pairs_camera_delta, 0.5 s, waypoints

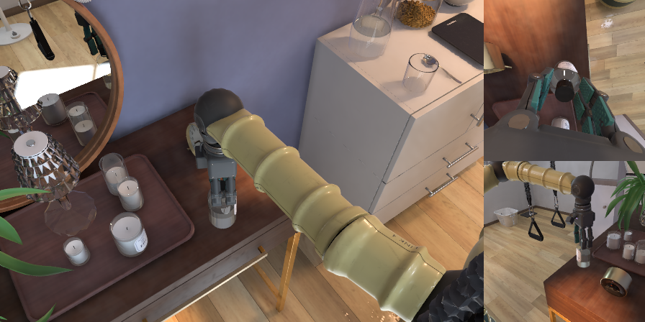R -42 56 975, -1 61 80, 12 79 -60, 50. Camera 939, 1 -60 -80

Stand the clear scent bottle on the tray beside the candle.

position x=+0 y=+0 z=+0 rotation rx=+0.0 ry=+0.0 rz=-0.1 grip=-49
